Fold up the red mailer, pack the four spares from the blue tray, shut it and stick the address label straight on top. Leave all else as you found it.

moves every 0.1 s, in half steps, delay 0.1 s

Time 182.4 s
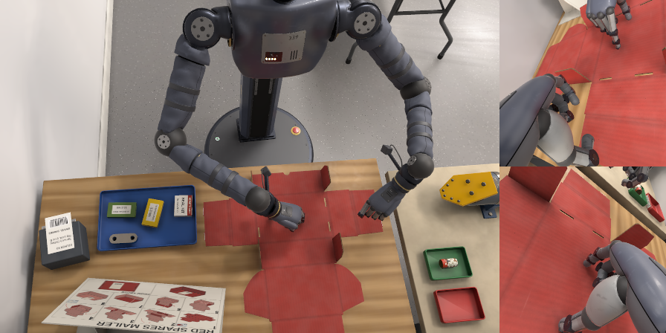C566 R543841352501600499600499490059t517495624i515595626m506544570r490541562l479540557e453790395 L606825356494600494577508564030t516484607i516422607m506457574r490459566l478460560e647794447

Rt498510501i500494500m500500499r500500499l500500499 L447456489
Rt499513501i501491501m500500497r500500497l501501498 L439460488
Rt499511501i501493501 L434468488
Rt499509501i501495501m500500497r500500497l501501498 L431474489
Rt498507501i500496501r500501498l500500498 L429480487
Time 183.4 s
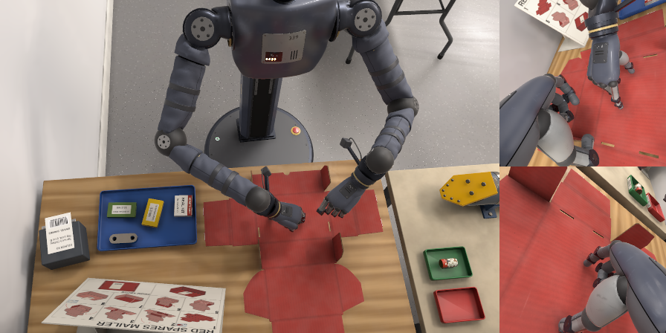C566 R544841352501600499600499490060t517495624i515595625m506544569r491541561l479540555e453790395 L571811353494600494577508564030t516484607i516422607m506457574r490459566l478460560e634796430

Rm500500502r500500502 L496480539502496501500
R492540501502498501500m500500502l500500501 L503484549502488501500
Ri500499500r500500502 L494498553503478500500
Rm500500501l501500501 L483508554501468498500
Rm500500501 L477516554501464498500
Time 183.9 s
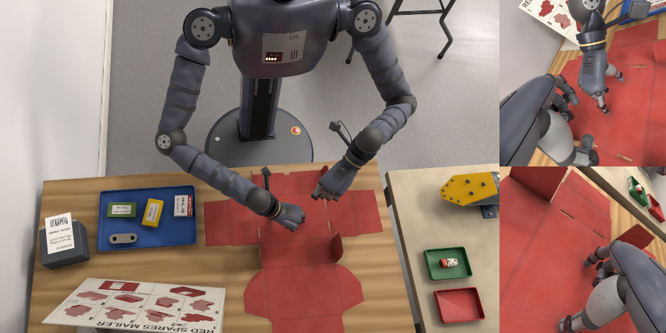C566 R544841352501600499600499491060t517495624i515595625m506544572r490541564l478539558e454790395 L568807366495600494568508573030t516484607i516422607m506457574r490459566l478460560e635799435

L475518555503464500500
Ri500500501 L473522553503462500500
Rl500500501 L473534550503462500500
L473552548501464498500
L469572542501464498500
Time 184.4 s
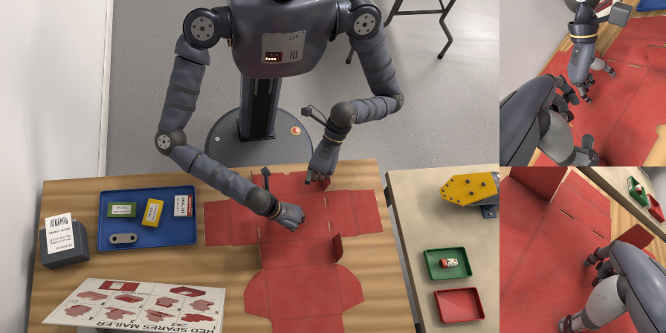C566 R544841352501600499600499491059t517495624i515595626m506544573r490541565l479539558e454790395 L561814382497600493539507592030t516484607i516422607m506457574r490459566l478460560e629808445

Rt498508501i500496500m500500499r500500499l500500499 L470586538500464500500
Rt498511501i500494500m500500497r500500497l500500497 L471594534500468500500
Ri500493501 L475594529498472499500
Rt499510501i501494501m500500497r500500497 L484584513498482499500
Rt499508501i501496501m500500497r500500497l501501498 L494572498
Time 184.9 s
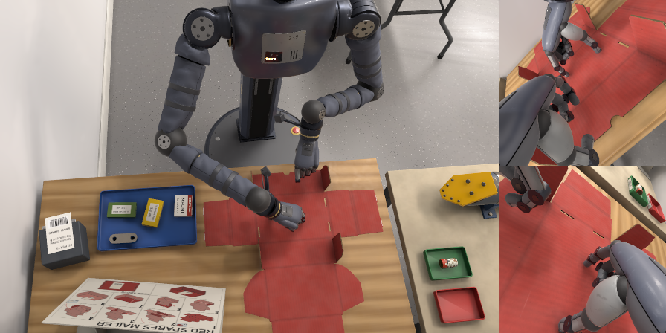C566 R544841352501600499600499491059t517495624i514595625m506544570r490541562l478539556e454790395 L553837393499600492510508599030t516484607i516422607m506457574r490459566l478460560e618818464

Rt499506501i501497500r500501498 L502552491
Rt498506501i500498500m501500500r500501500 L502532491
Rt498505501m500500502r500500501l500500501 L502516491
Ri500499501m500500503r500499502l500499502
Rr500499502l500499502
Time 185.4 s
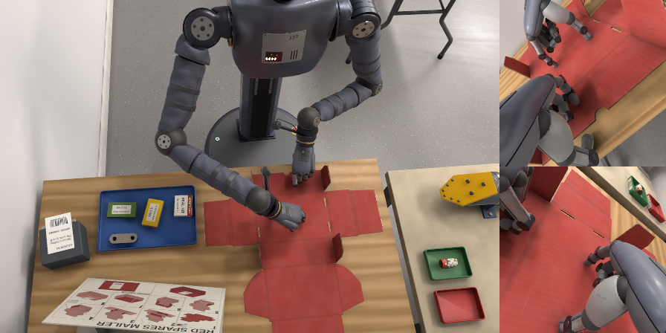C566 R544841352500600499600499491060t517495624i514595625m507544569r490541561l479540555e454790395 L553846393499600491509509599030t516484607i516422607m506457574r490459566l478460560e618818468

Rm500500502r500500502l500499502
Rt498504501m500500502r500500502
Ri501500500 L502506486
Rl501500501 L504506477
Rt499507501i501497500 L504506474
Rt498507501m500500499r500500499l500501499 L502506476
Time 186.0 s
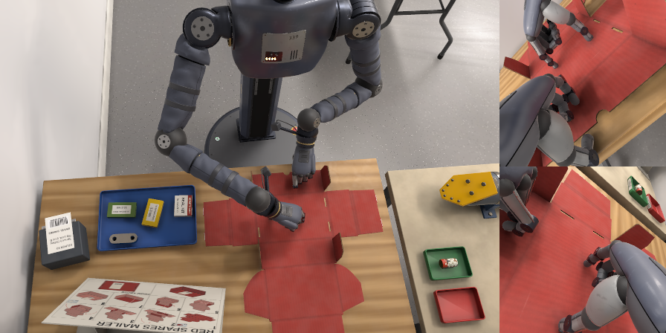C566 R544841352501600499600499491059t517495624i515595626m506544572r490541564l479539558e454790395 L553846391500600492509508599030t516484607i516422607m506457574r490459566l478460560e618818467

Rt498506501m500500498r500500498 L503506481
Ri500498501 Lt500499500
Rt499505501
Ri501499501m500500501r500500501 L502508488t499498499
Rt499504500l501499501 Lt499497499
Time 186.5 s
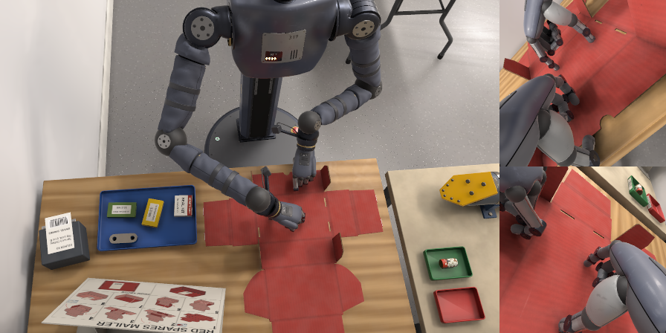C566 R544841352501600499600499491059t516495624i514595626m506544570r490541562l478540557e454790395 L553846389500600492509508599031t517486607i516422607m506457574r490459566l478460560e617818466

Rt499507501i501497501
Rt499509501i501495501m500500499r500500499l501500499 Lt499497499
Rt499508501m500500497r500501498 Lt499497499
Rt499507501i501496500
Ri501497500 L501506483t499496499
Rt499506501 L504506480
Rt499505501i501498501m500500501
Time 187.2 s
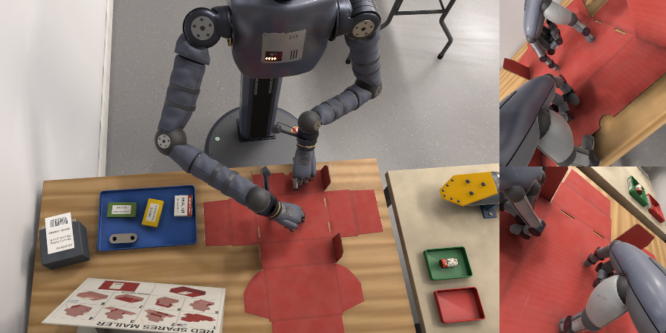C566 R543841352501600499600499491059t516495624i514595625m506544569r490541562l479540556e454790395 L553846389500600492509508599031t516485607i516422607m506457574r490459566l478460560e617818466

Rm500500502r500499501l500500501 L503506481
R492540501t499504501i501499501
Ri501499500m500500502r500499502 Lt498495499
Rm500500502l500500501
Rt499506501i501497500m500500501 Lt498495498
Ri501498501r500501500 Lt498494498
Rt499505501
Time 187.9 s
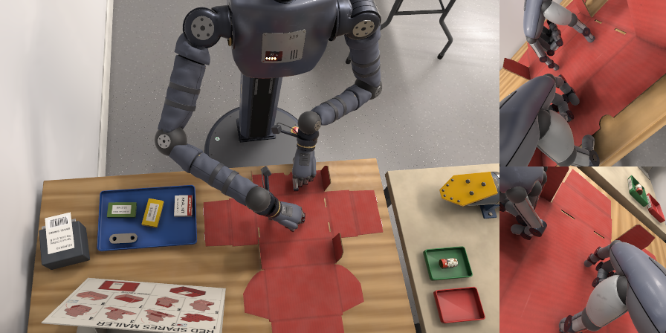C566 R543841352500600499600500491059t516495624i514595625m506544572r490540564l479540557e454790395 L553846389500600492509508599031t516485607i516422607m506457574r490459566l478460560e617818465

Rt499504501i501499501 L503504481
L503502481
Rt500507501i502496500 L503498481
Rt500511501i502492501m500500498r499500498l500500498 L503490481t498494498
Rt500512501i502491501m500500497r499500497 L501484483
Rt500511501i502492501m500500497l501500498 L500478484
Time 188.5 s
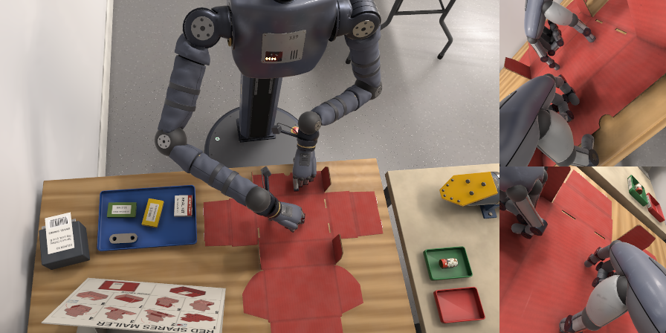C566 R543841352500600499600500491059t516495624i513595625m506544571r490541563l479540557e454790395 L553845389500600492509508599030t516484608i516422607m506457574r490459566l478460560e617818465

Rt500509501i502495501m500500497r500500497l501501498 L501476483
Rt500507501i502496501r500501498l500501498 L503476481t499495497
Rt500506501i502497501m500500499r500501499l500500499 L501478480e501498480
Rm500500501r500500501l500499501 L501486483t499495496
Rt500505501i502498501m500500503r500499503l501499502
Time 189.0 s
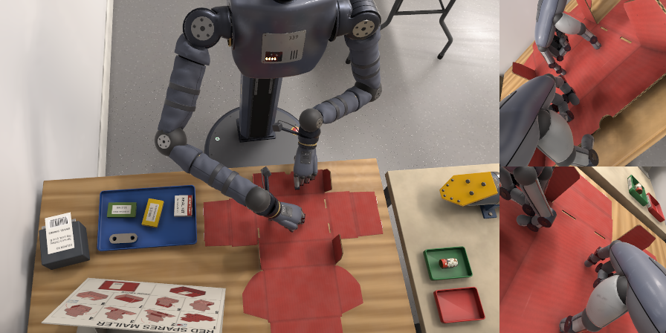C566 R543841352500600498600500491059t516495624i513596625m506544567r490541559l478541554e454790395 L553840388500600492509508599030t515484608i516422607m506457574r490459566l478460560e617818463

Rt499504501l501499502
Ri502499501m500500503r500500503l501500502
Rm500500502l500500502 L501496483
Rm500500502r500500502 L503490479500502500500
Rt500506501i502497500r500500501 L503486479
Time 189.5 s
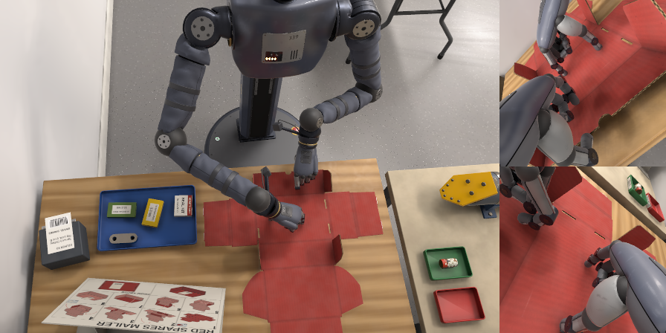C566 R543841352500600498600500491059t515495624i513595626m506543571r490541563l479540557e454790395 L553839388500600492509508599028t516483607i516422607m506457574r490459566l478460560e617818462

Rt500509501i502494501m500500499r500500499l500500499 L503498500t499497497
Rm500500497r500500497l501500498 L500514521t499497497
Rt500508501 L499526520t500501499
Rt500507501i502496501m500500497r500501498l500501498 L500532506t501504501
Rt500506501i502497501m500500499 L501536496t501505502
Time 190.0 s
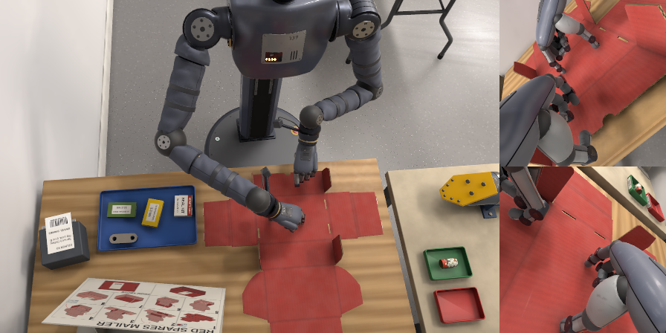C566 R543841352500600499600500491059t515495624i513595625m506544569r490541562l479539556e454790395 L553840391500600491510509599025t515479605i516422607m506457574r490459566l478460560e618818465

Rt500505501m500500501l500500501 L501532490
Ri502498500r500499501 L501520483
Ri502499500m500500502r500499502 L501508477
Rt500504501m500500502r500499502l501500501 L501504480
Rm500500502r500500502l500500501
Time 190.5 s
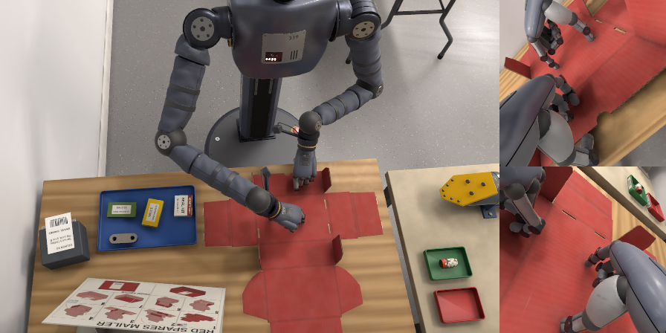C566 R543841352500600499600500491060t515495624i513595625m506544570r490541562l479540556e454790395 L553846389500600492510508599029t516484607i516423607m506457574r490459566l478460560e618818466

Rm500500502r500500502l500500501
Rl500500501
Ri502499501
Rm500500501 Lt499499500
Rl500500501
Rt500503501r500500501 L502494491
Rt500504501 L501480490t499498499
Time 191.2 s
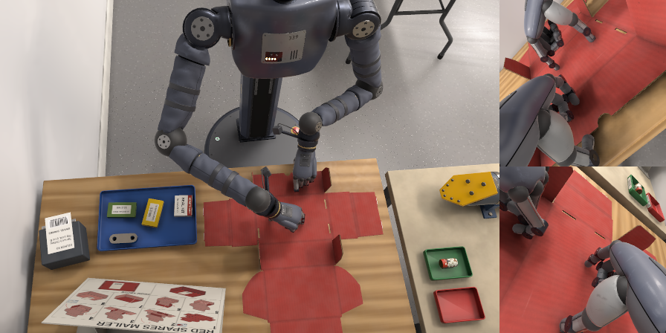C566 R543841352500600498600500491059t515495624i513595625m506543573r490540564l478540558e454790395 L554846388500600492510508599030t516485607i516422607m506457574r490459566l478460560e618818465

Rt500505501i502498501 L502468486
Rt500507501i502496501m500500498r500500499l501500499 L503462481499502502500e502496473
Rt500509501i502494501m500500497r500500497l501500498 L502456473497502500500e502496467
Rt500511501i502492501m500500497 L501454464494500500500t499498499e494496466
Rm500500497r500500497l500500498 L504454456492498501500
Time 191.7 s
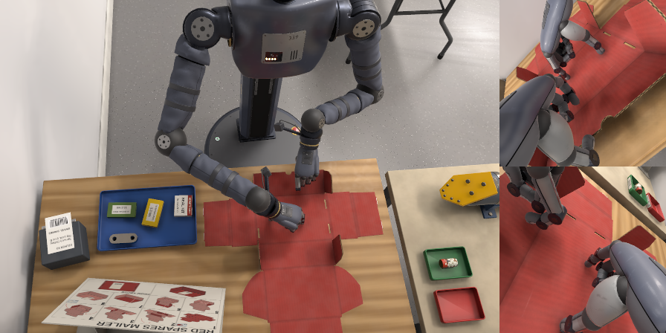C566 R543841352500600498600500491059t515495624i513595625m506544571r490540563l479540557e454790395 L554836385500600490511510599031t516485608i516422607m506457574r490459566l478460560e618818461

Rt500510501i502493501m500500497r500500497l500500498 L503458450490500502500
Rt500508501i503495501m500500497l500500498 L504468443489500501500t498496498
Rt500507501i503496501r500501498l500501498 L505478441489500501500
Rt500506501i503497501m500500501r500501500 L505486439489500501500
R492540504t500505501r500501501l500500501 L504492446490500502500t499498499
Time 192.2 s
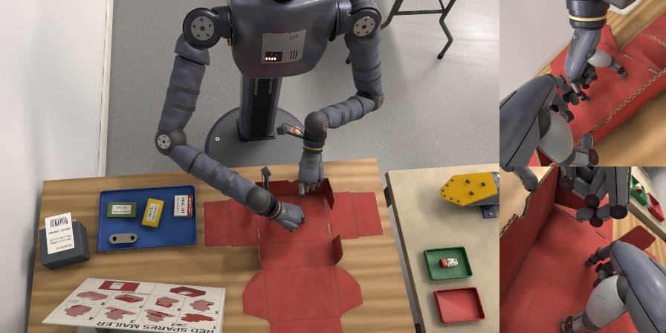C566 R543841352500600498600500491059t515495624i513596625m506544567r490541560l479540554e454790395 L554826373498598481510519598028t515483606i516422607m506457574r490459566l478460560e616816453

Ri502498501m500500503r500500502 L502502491499500502500
Rt500504501m500500503r500499503l500499503 L497514537508500499500t500499499
Ri502499500 L497522556513500498500e505506525
Rm500500502e496508507 L497518550514500499500t500501500e506504521
Rr500500501l501500501 L499474536t500502500
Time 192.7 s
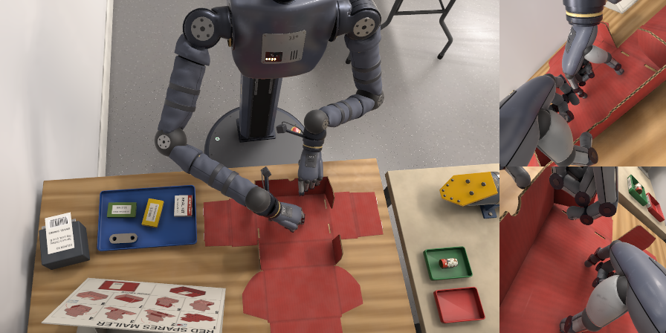C566 R543841352500600498600500491059t515495624i513595625m506543571r490540563l478539557e454790395 L554828379499599484510516598027t515481606i516422607m506456574r490459566l478460560e617817454

Rt500504501m500500501 L500428521506502500500
Rm500500501r500500501 L518420507504510498500t501502501
Rl500500501 L538438496504520498500
Rm500500501 L560462488504528498500
Ri502499501r500500501 L572478483504536498500
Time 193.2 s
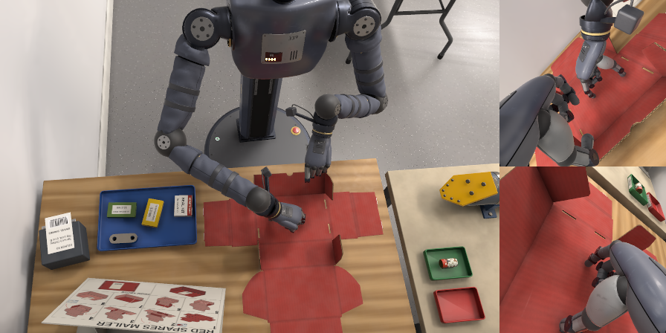C566 R543842352500600499600500491059t516495624i513596625m506543572r491540564l479539558e454789394 L560812383498599488520512597029t516484607i516422607m506456574r490459566l478460560e619814449

L578484480506538500500
L579488475506536500500
L580500468503534500500
L579514460503530500500
L581530451502526501500
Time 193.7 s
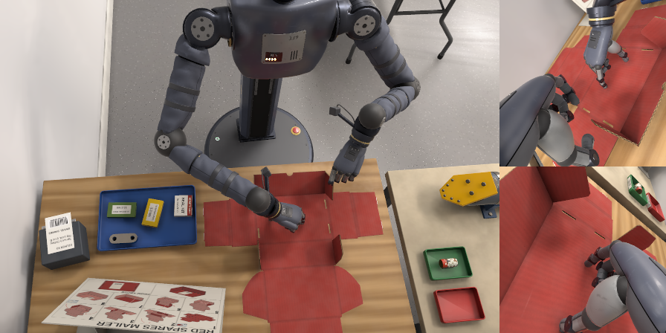C566 R543841352500600499600500491059t515495624i513595625m506543573r491540565l479539559e453789394 L581809377496600492551509585030t516484607i516422607m506456574r490459566l478460560e642801453

L583540442502524501500
L585546441502524501500
L583546439500522500500
L582548441500522500500
L578550443500522500500
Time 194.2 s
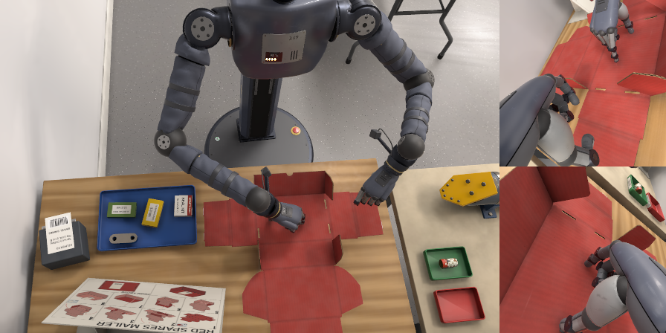C566 R543841352500600499600500491059t515495624i513595625m506543573r491540565l479539559e453789394 L604820363494600494569508572030t516484607i516422607m506456574r490459566l478460560e650793454

L564558452500518500500
L547570464498512499500
L525582480500506497500
L511582491
L501556496
